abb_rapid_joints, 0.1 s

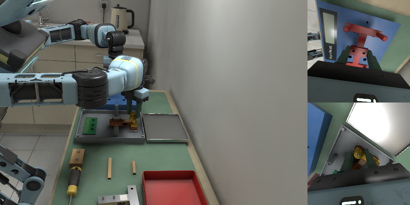R joints 122 2 -94 68 -87 86 20, 561 32 869, 0 1 -100, 72 -70 -1, 36. L joints 125 56 -89 112 -86 93 -35, 482 271 916, 1 0 -100, 100 -1 1, 50. Torso joints 355. Base. Camera 465 -927 1393, 16 89 -43, 99 -14 9
T_ROB_R: MoveAbsJ [122.5,2.5,-94.5,68.3,-86.5,86.1,19.7], vmax, fine, tool0;
T_ROB_R: g_MoveTo 35.7;
T_ROB_L: MoveAbsJ [125.1,55.6,-88.6,111.6,-86.2,93.4,-34.5], vmax, fine, tool0;
T_ROB_L: g_MoveTo 49.7;
Set_torso [354.8];
Set_base [0.0,0.0,0.0];

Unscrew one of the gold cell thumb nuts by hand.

T_ROB_R: MoveAbsJ [122.6,2.5,-94.7,68.4,-86.4,85.8,49.9], vmax, fine, tool0;
T_ROB_L: g_MoveTo 39.7;
Set_base [0.1,0.1,0.0];
